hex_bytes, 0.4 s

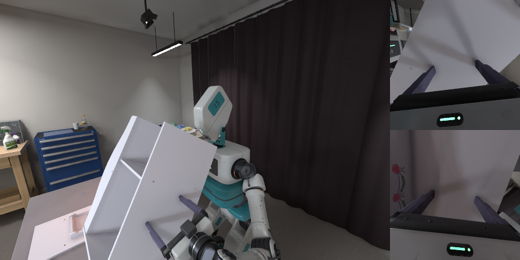R -282 403 695, 62 3 -79, 67 51 54, 128. L -112 399 491, -64 2 77, -74 25 -62, 127. Base. Camera 703, -1 22 98, 100 3 0

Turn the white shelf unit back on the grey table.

89688889F7FB80BB510008D78017538097F44CC000800800800
